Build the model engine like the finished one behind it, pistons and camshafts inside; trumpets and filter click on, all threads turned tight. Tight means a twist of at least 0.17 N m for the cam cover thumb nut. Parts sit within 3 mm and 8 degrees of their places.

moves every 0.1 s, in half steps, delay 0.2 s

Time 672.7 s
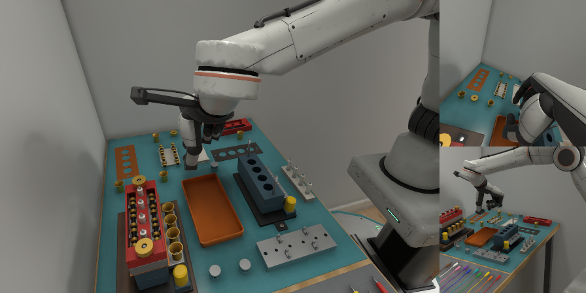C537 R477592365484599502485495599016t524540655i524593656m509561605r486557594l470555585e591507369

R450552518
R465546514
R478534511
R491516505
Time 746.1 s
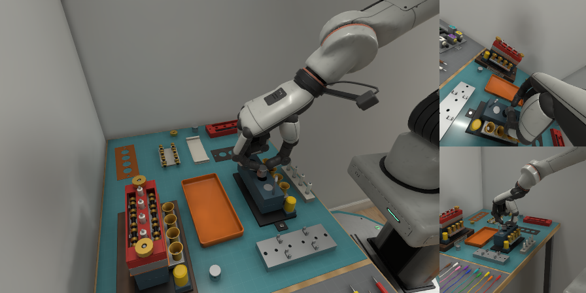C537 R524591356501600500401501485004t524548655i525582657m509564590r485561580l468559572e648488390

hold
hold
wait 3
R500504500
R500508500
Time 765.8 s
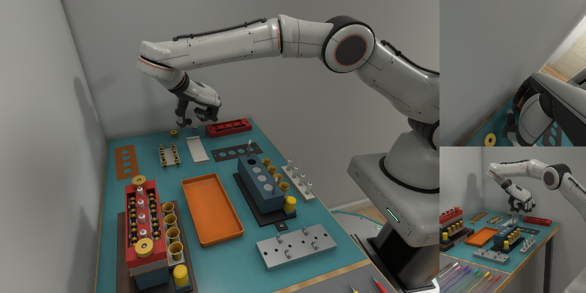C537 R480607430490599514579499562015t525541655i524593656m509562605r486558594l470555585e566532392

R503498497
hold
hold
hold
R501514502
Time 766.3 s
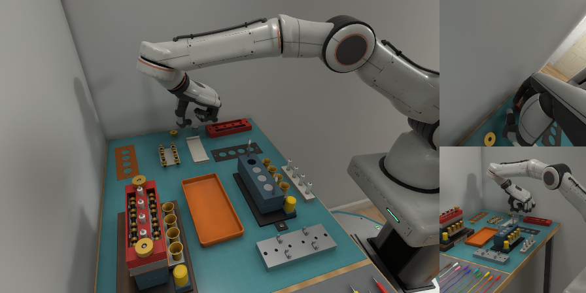C537 R480607430490599514579499562015t525541655i524593656m509562605r486558594l470555585e566532392

R500528500
R502522499
hold
hold
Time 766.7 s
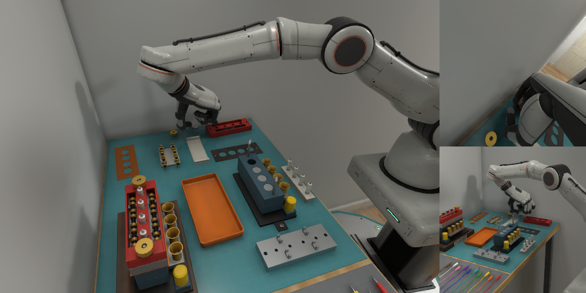C537 R480611430491599514579499562015t525541655i524593656m509562605r486558594l470555585e565533392

hold
Rt500506500i500498500
Rt500508500i501495500
hold
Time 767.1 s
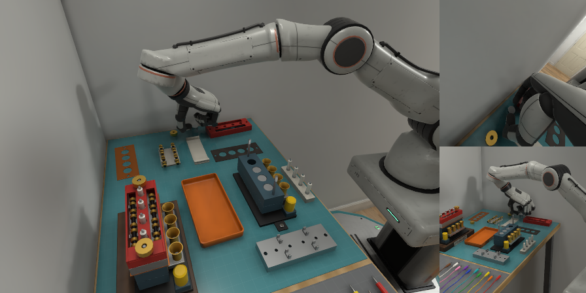C537 R480611430490599514579499562014t525542655i524593656m509562605r486558594l470555585e565533392

Rt500502500i501495500
Ri500495500
Rt500501500i500495500
Rt500502500i500495500
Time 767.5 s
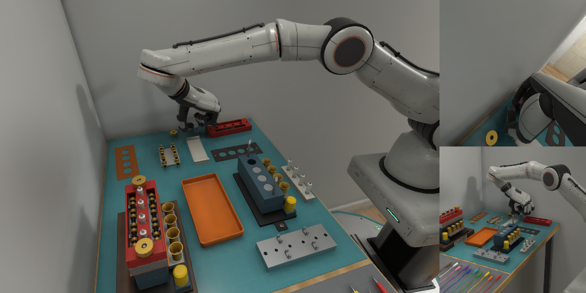C537 R480611430490599514579499562005t525548655i525587657m509561605r486558594l470555585e565533392

Rt500503500i501495500
Rt500500499i500499499
Rt500503498i500497498m500501498r500500497l501500498
R502496499i500497498m500500496r500500496l501500496
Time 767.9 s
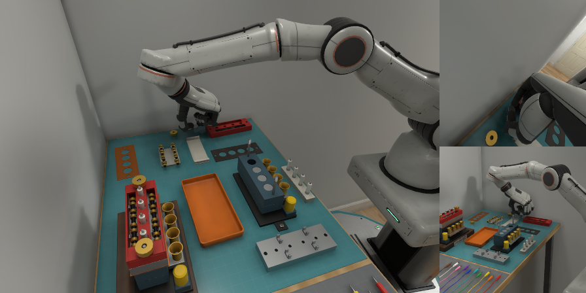C537 R480611430490599514579499562003t525548655i526583657m509561605r486558594l470555585e565533392

R505478491t501506498i501495498m500500495r500500496
R512454477501502502500i501494498m500500495r500500496l501501496
R524434454t501507497m500500496r500500496l501501496
R532426435500504500500t501508497i501493497m500500496r500501496
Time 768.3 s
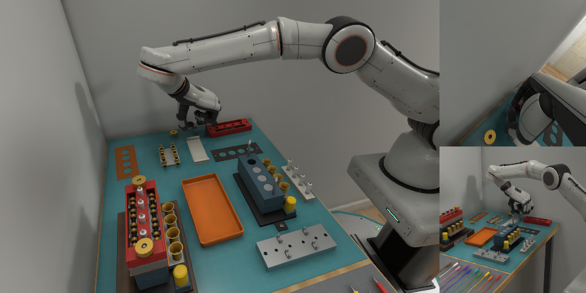C537 R481606427490598514579499561003t525548655i526584657m509562599r486557589l470556580e567531391

R540424423499506498500i502492496m500500496r500501496l500501497
R546430421499506498500t501509496m500500496r500501496l500501497
R551434420499506498500t501510496i502491496m500501496r500501496
R552436419500508497500t501510495i501490495m500501497l500501498
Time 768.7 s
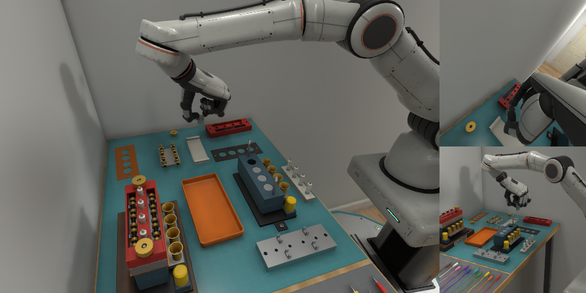C537 R488590411489598515581500559003t525549655i526583657m509562594r486558584l470557576e575520385

R557442415500508497500m500501497r499501497l500501498
R560448412499508498500
R561454414499508498500m500501498r499502498l500501499
R564460411497508497500
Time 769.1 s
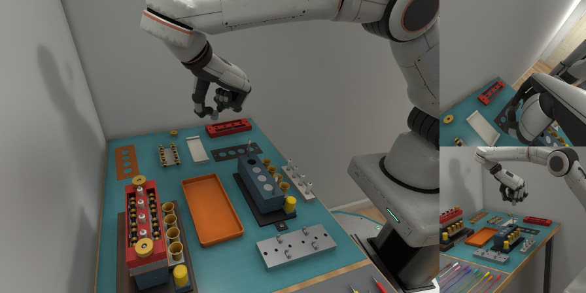C537 R500577393490598516584500554004t525549655i525583657m509563590r486559581l469558573e583511378

R567474409499508496500
R570492412500508497500
R564528430499506498500
R555560450497506497500
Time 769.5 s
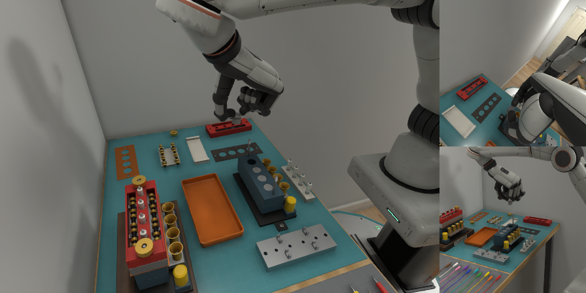C537 R514571373491598516587500550004t524549655i525583657m509564589r485560580l469559573e592506373

R532574479
R514572501499502498500
R503562513
R500544516
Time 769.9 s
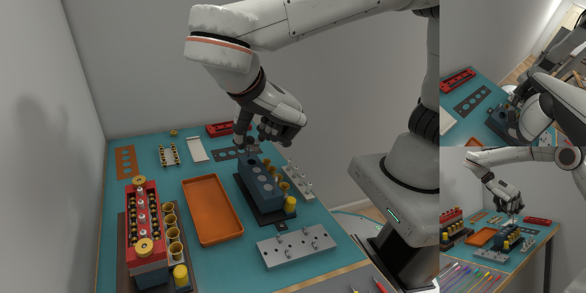C537 R521586367492598517588499547004t524549655i525583657m509564589r485560580l469559573e595504371

R500522510
R501504504
R501498502t501509496i502492496r500501499
Rt501506497i501494497l500500499
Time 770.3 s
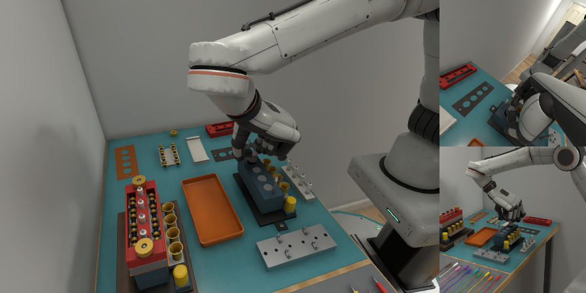C537 R521592369492598516588499547004t524549655i525583657m509564589r485560580l469559573e594505371

Rt501505498i501495498
Rm500500501l501500500
R503498503r500500501l501500501
hold
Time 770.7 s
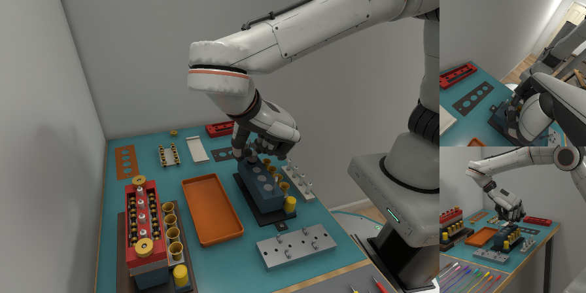C537 R521592369492598516588499547004t525549655i526584657m509564589r486561579l468559572e594505372

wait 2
R501498502
R498498501
R498500501
R501506502
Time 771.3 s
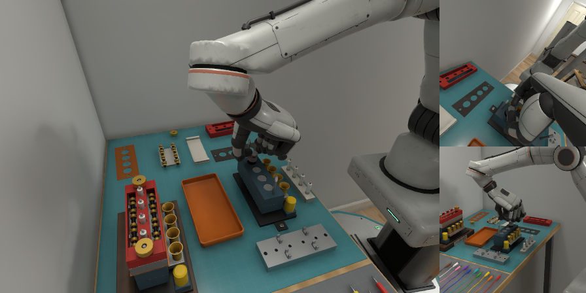C537 R521592369492598516588499547004t525549655i526584657m509564590r486561580l469559573e594505372

R501510502
R501510502
R501510502
R501510502
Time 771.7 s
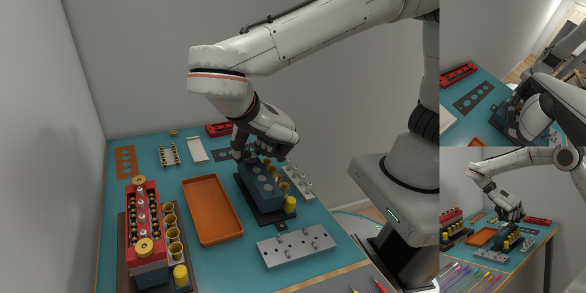C537 R521594369492598516588499547004t525549655i526584657m509564590r486561580l469559573e593505371

R503510500
R503508500
R501508502
R503510503
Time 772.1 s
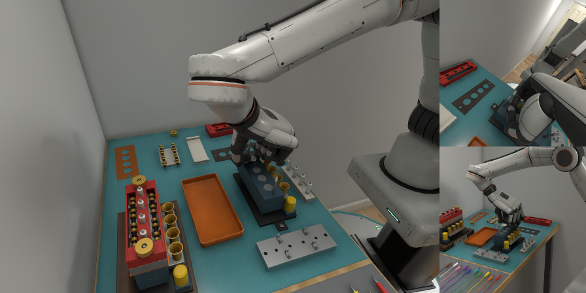C537 R521596369492598516588499547004t525549655i526584657m509564590r486561580l469559573e593506371

R503506503
R501500502
hold
hold
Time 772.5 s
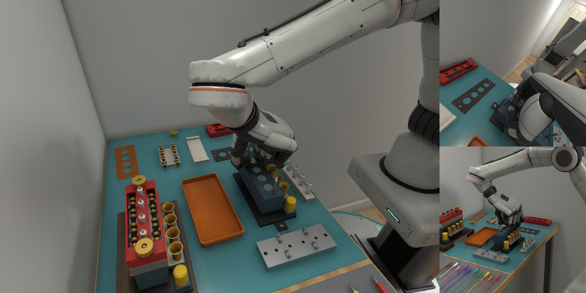C537 R521598369492598516588499547004t525549655i526583657m509564590r486561580l469559573e592506371

Rt500503498i500497498
Rt500501500i500499500
Rt500499500i500501500
Rt500498500i500502500
Rt500497500i500503500
Rt500497500i500503500
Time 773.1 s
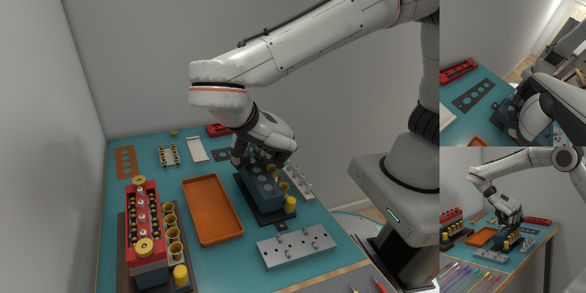C537 R521598369492598516588499547005t525548655i525584657m509564590r486561580l469559573e592506371

Rt500493500i499506500m500499503r500499502l500499502
Rt500491501i499507500m500499508l501497504
Rt500495500m500498510r500496506l502496505
Rt500497500m500499510r500497509l501499505
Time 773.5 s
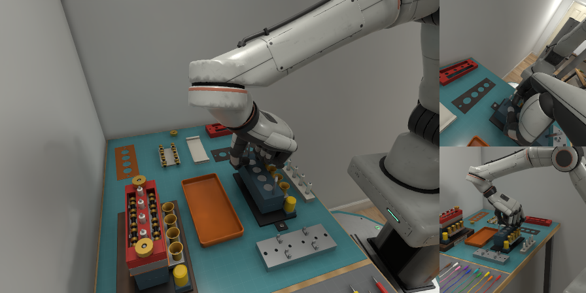C537 R521598369492598516588499547013t525543655i525589657m509563592r486560581l468559574e592506371

Ri500501499l501499504
Rt499500500m500500504r500500506l501499504
Rt500501500l501499503
Rl500500503
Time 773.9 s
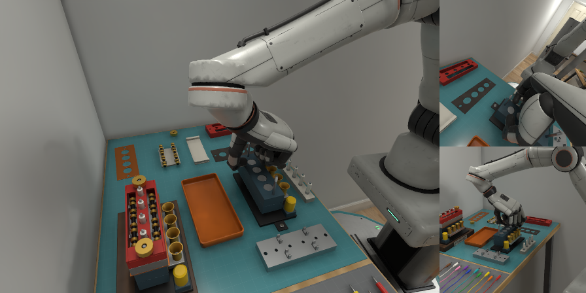C537 R521598369492598516588499547018t524538655i525593656m509562603r486557591l470556580e592506371

Rt500501500i500499500r500500501
R501490502m500500501
R501484502
Rt500501500
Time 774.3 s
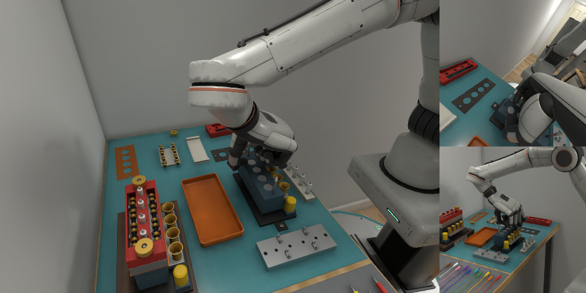C537 R521597369492598516588499547017t524539655i525593656m509561605r486557593l469555584e593506371

R501496502l501500501
hold
hold
R503468495501498502500t500503500i500497500
R499436486503492500500t500505500i500495500
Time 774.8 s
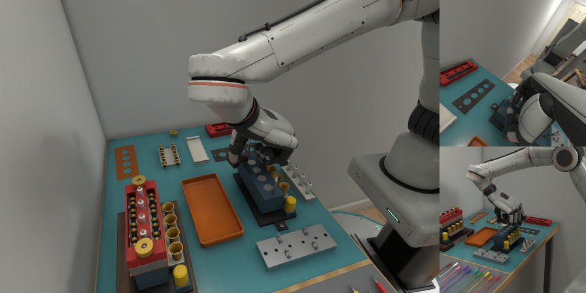C537 R521596369492598516588499547016t524540655i525593656m509561605r486557594l470555585e593505371

R472422479504480502500
R439432483507468505500t500503500i501495500
R411458498508458506500i501495500
R395488514509452508500t500502500
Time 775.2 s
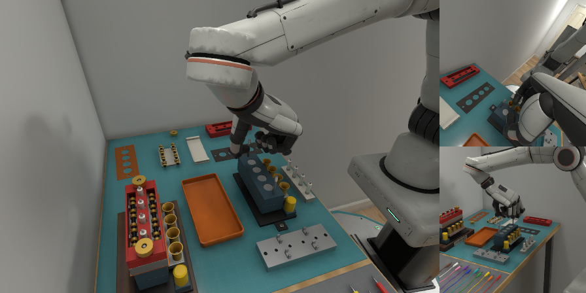C537 R516583365489598517582500557009t524545655i525589656m509561605r486557594l470555585e593506369

R387510526509446511500t500503500i500498500
R392520532509444514500t500499500
R394524535507442515500t500502498i500496498m500500498r500500498l500501498
R397528535505440516500t500500499i500499500m500501500r499500500l500501500
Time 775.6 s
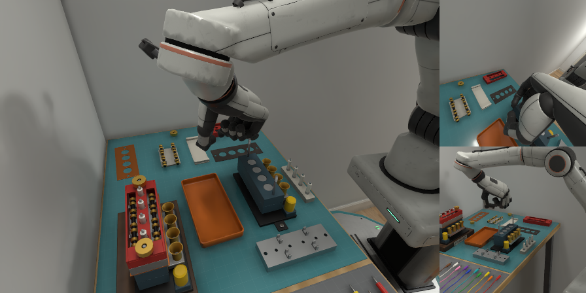C537 R492582369478596516556499583004t524547655i526585657m509561606r486557594l470555585e587511367

R400532535504442517500t500504499i500497499m500500499r500500499l500500499
R401536537502442519500t500501501i500501501m500500501r500500501l500500501
R401540540500442518500t500501501
R401544543498444517500
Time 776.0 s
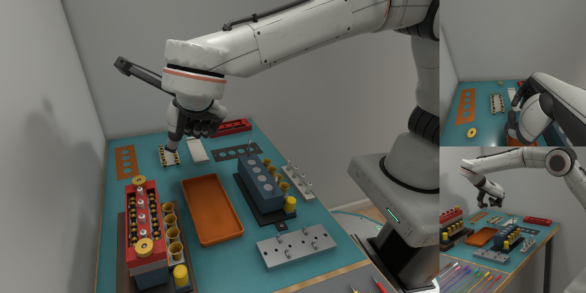C537 R469589376464593507516498599002t525549654i526582656m509561604r486557593l470556584e587510371

R405546542497452515500
R409548541496458514500
R420546535496466511500
R434542530498476510500
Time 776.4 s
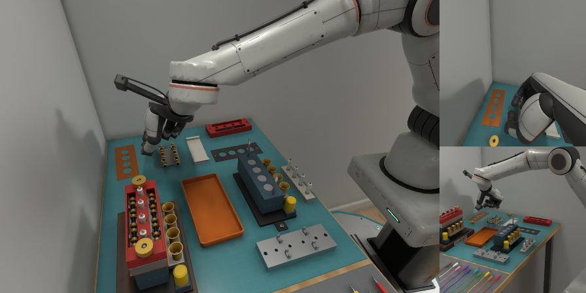C537 R449598383457590493482499598002t525549655i526584657m509561605r486557594l469556585e584511376

R451538522498488507500
R466534515499496506500
R481522508
hold
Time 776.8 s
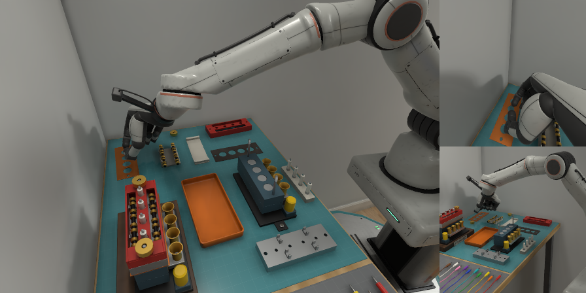C537 R433608389455587482463500593002t525549655i526584657m509561605r486557594l469556585e575520382

hold
R503498500500500500500
hold
hold
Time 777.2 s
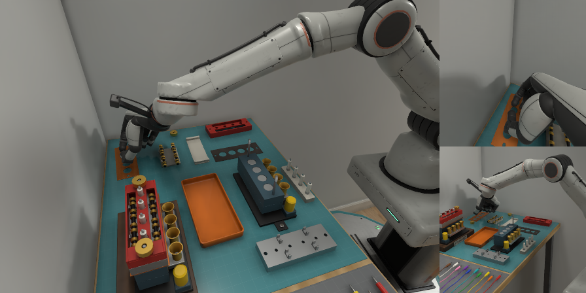C537 R431610389454587482463500593002t525549655i526584657m509561605r486557594l469556585e574521382

R503514500
R504528502
R504526502
R501512502
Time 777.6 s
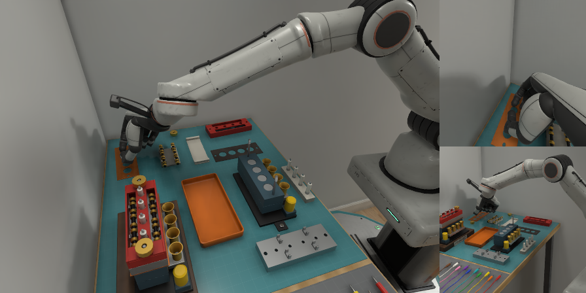C537 R432613389454587482463500593002t525549655i526584657m509561605r486557594l469556585e573522382

R503506500
R503506500
hold
R501502502
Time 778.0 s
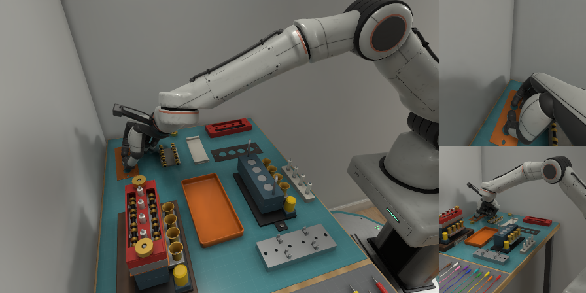C537 R432616389454587482463500593002t525549655i526584657m509561605r486557594l469556585e573522382

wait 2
Rt499504500i500495500
hold
Rt499504500i500495500
Rt500503500i501495500
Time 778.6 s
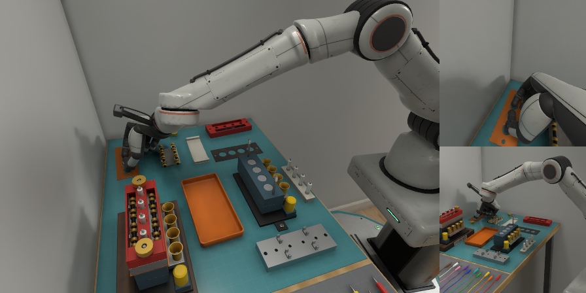C537 R432616389454587482463500593000t525552654i526580657m509561605r486557594l469556585e573522382

Rt500498500i501495500
Rt500501499i500498498
Rt500505497i500496496m500501497r500501497l501500497
Rt501510496i502492495m500499495r500500496l501501496
R503496500t501511496i502491495m500500495r500500496
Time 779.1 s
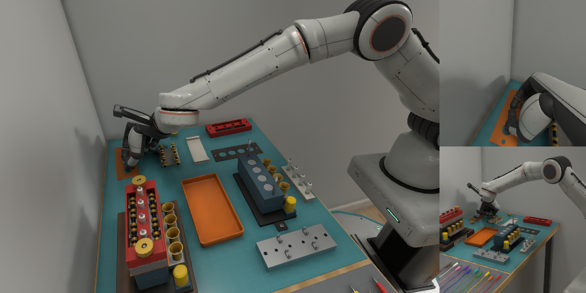C537 R432616390454587482463500593000t525553654i526576656m509561605r486557594l469556584e573522382

R501488502i502490495m500500495r500500496l501501496
R500482500t500510496i501491495m500500495r500500496
R500478500t500508496i501492495m500500496r500501496l501501497
R503476500t500505498i500495498m500500496r500501496l500501497
